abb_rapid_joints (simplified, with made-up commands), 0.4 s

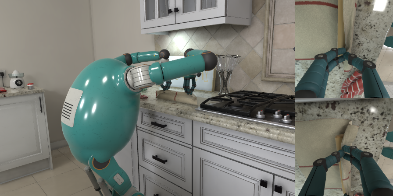R joints 112 58 -71 97 -79 95 62, 505 -127 988, 0 1 -100, -100 -6 0, 0, tips 0 -6 145, 12 4 146, -12 5 146. L joints 114 54 -72 98 -78 94 -106, 492 94 990, 0 -1 -100, -100 -8 1, 0, tips 0 7 144, 12 -3 145, -12 -3 145. Torso joints 421. Base. Camera -585 -1148 1242, 58 79 -19, 80 -60 -3
T_ROB_R: MoveAbsJ [112.2,58.3,-71.3,97.4,-78.6,94.5,61.5], v10, fine, tool0;
T_ROB_R: g_MoveTo 0.0;
T_ROB_R: Set_thumb [0.0,-6.2,144.8];
T_ROB_R: Set_index [11.5,3.8,145.9];
T_ROB_R: Set_middle [-11.5,4.5,145.6];
T_ROB_L: MoveAbsJ [114.3,54.4,-72.2,97.8,-77.7,94.0,-105.8], v10, fine, tool0;
T_ROB_L: g_MoveTo 0.0;
T_ROB_L: Set_thumb [0.0,6.8,143.5];
T_ROB_L: Set_index [11.5,-3.2,144.9];
T_ROB_L: Set_middle [-11.5,-2.5,145.5];
Set_torso [421.5];
Set_base [0.0,0.0,0.0];

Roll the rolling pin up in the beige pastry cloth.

T_ROB_R: MoveAbsJ [112.1,58.1,-71.4,96.9,-79.0,94.4,61.1], v10, fine, tool0;
T_ROB_R: g_MoveTo 0.6;
T_ROB_R: Set_thumb [0.0,18.5,129.5];
T_ROB_R: Set_index [11.5,-15.9,135.5];
T_ROB_R: Set_middle [-11.5,-14.2,135.7];
T_ROB_L: MoveAbsJ [114.2,54.1,-72.4,97.0,-78.1,94.0,-106.5], v10, fine, tool0;
T_ROB_L: Set_thumb [0.0,-15.3,130.2];
T_ROB_L: Set_index [11.5,13.5,135.3];
T_ROB_L: Set_middle [-11.5,15.4,135.7];
Set_base [0.0,0.2,0.0];
